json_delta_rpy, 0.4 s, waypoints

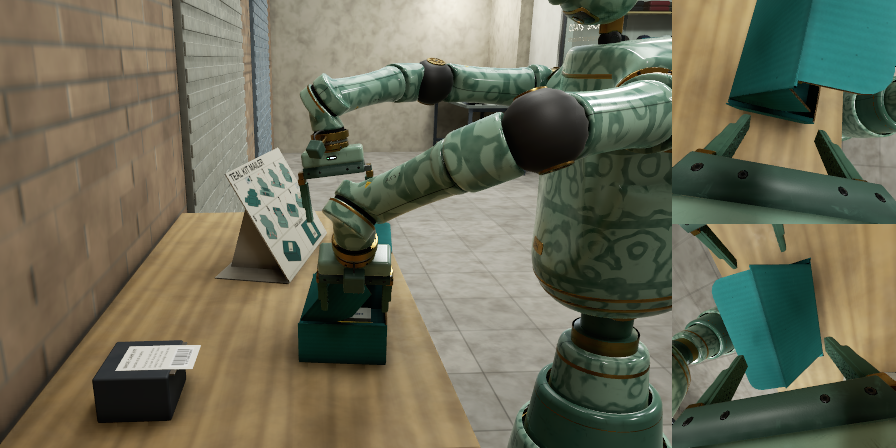R 538 53 246, -14 2 -99, 99 -1 -14, 108. L 505 210 130, 1 -46 -89, -100 0 -1, 90. Base. Camera 480 1111 525, 6 -96 -27, -100 -6 0

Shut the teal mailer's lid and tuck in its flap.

{"right": {"position": {"x": 2.5, "y": 5.1, "z": -1.1}, "rotation": {"roll": -0.7, "pitch": -0.1, "yaw": 0.5}}, "left": {"position": {"x": -0.3, "y": 0.5, "z": -0.1}, "rotation": {"roll": 0.0, "pitch": 0.0, "yaw": 0.1}}, "base": {"forward": 0.1, "left": 0.0, "turn_left": 0.0}}
